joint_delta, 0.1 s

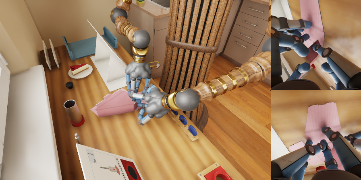R joints 83 30 -121 118 16 -90 43, 507 -153 30, 25 0 -97, 97 5 25, 0, tips 0 26 162, 31 5 189, -1 34 190, -32 4 190. L joints 37 38 -88 77 88 -62 -48, 582 -98 36, -19 -75 -64, -34 66 -67, 16, tips 0 1 179, 34 0 132, 0 -34 132, -34 0 132. Torso joints 549. Base. Camera 1064 134 646, -64 -34 -69, -44 90 -4

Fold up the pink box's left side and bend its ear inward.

R498498500492498501500500t500502498i503499501m500498500r496497501 L463502529463540485478499t500499499i500500500m500500500r500500500 B500500500
